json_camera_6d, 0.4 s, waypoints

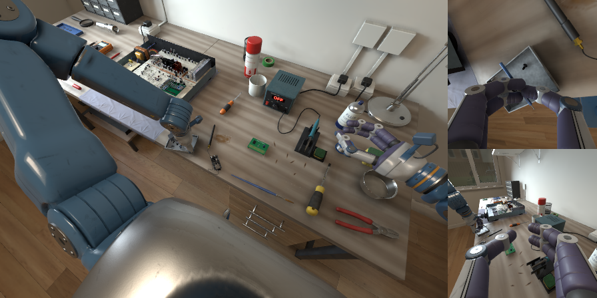R 300 -42 450, -56 -60 57, 82 -49 29, 19, tips 0 -18 145, 12 17 147, -12 18 147. L -153 -26 700, -14 25 96, 59 80 -13, 0, tips 0 7 129, 12 -4 130, -12 -6 130. Camera 607, -1 -52 -86
{"right": {"position": [0.300, -0.042, 0.450], "rotation": [-0.106, -0.630, -0.769, 0.824, -0.488, 0.286], "gripper": 0.019, "thumb": [0.000, -0.018, 0.145], "index": [0.012, 0.017, 0.147], "middle": [-0.012, 0.018, 0.147]}, "left": {"position": [-0.153, -0.026, 0.700], "rotation": [0.795, -0.549, 0.258, 0.592, 0.796, -0.127], "gripper": 0.000, "thumb": [0.000, 0.007, 0.129], "index": [0.012, -0.004, 0.130], "middle": [-0.012, -0.006, 0.130]}}

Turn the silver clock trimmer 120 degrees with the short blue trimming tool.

{"right": {"position": [0.301, -0.041, 0.450], "rotation": [-0.104, -0.629, -0.770, 0.825, -0.487, 0.287], "gripper": 0.019, "thumb": [0.000, -0.019, 0.145], "index": [0.012, 0.018, 0.146], "middle": [-0.012, 0.018, 0.146]}, "left": {"position": [-0.153, -0.020, 0.708], "rotation": [0.793, -0.551, 0.259, 0.594, 0.794, -0.129], "gripper": 0.000, "thumb": [0.000, 0.006, 0.129], "index": [0.012, -0.003, 0.130], "middle": [-0.012, -0.003, 0.128]}}
